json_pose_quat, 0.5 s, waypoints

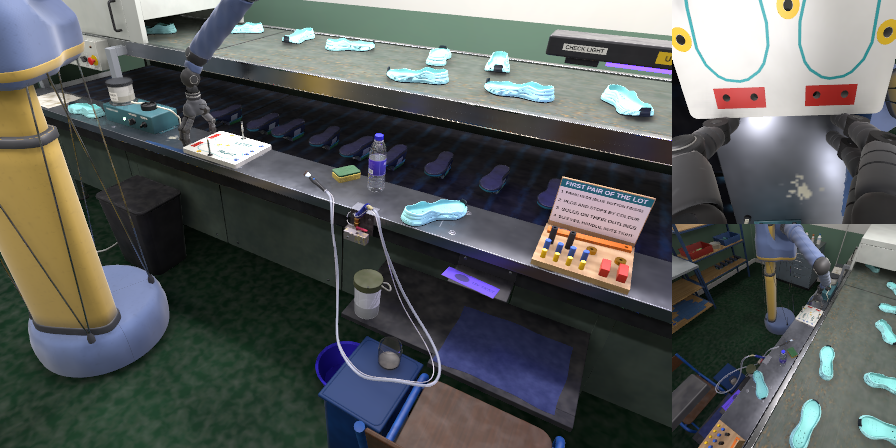R 450 -413 774, 0 1 -100, -83 55 0, 120, tips 0 -71 177, 15 71 178, -15 70 178. Base. Camera -1394 -1128 1562, 83 5 -55, 6 -100 1
{"arm": {"position": [0.450, -0.413, 0.774], "rotation": [0.002, -0.472, 0.882, 0.003], "gripper": 0.120, "thumb": [0.000, -0.071, 0.177], "index": [0.015, 0.071, 0.178], "middle": [-0.015, 0.070, 0.178]}, "base": [0.000, 0.000, 0.000]}

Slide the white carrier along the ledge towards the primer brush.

{"arm": {"position": [0.440, -0.433, 0.773], "rotation": [0.000, -0.472, 0.882, 0.002], "gripper": 0.121, "thumb": [0.000, -0.074, 0.177], "middle": [-0.015, 0.071, 0.178]}}
